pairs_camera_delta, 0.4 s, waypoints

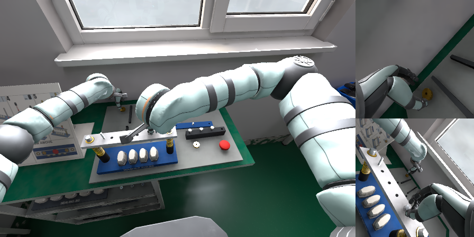R -87 33 441, -4 65 76, -41 -70 58, 9, tips 13 27 105, 20 53 106, 5 45 105. L -289 -76 704, -2 65 76, 13 75 -64, 44, tips 13 -11 105, 20 -67 105, 5 -67 105. Base. Head -9 41. Camera 550, 2 -65 -76

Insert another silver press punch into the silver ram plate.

R: position x=+56 y=-35 z=-3 rotation rx=-0.1 ry=+2.8 rz=+3.2 grip=+24 thumb thumb_x=+0 thumb_y=-10 thumb_z=+0 index index_x=+0 index_y=+9 index_z=+0 middle middle_x=+0 middle_y=+17 middle_z=+1 | L: position x=+0 y=+0 z=+0 rotation rx=+0.0 ry=-0.1 rz=+0.0 grip=-1 thumb thumb_x=+0 thumb_y=+0 thumb_z=+0 index index_x=+0 index_y=+0 index_z=+0 middle middle_x=+0 middle_y=+0 middle_z=+0 | base forward=+0 left=+0 turn_left=+0.0
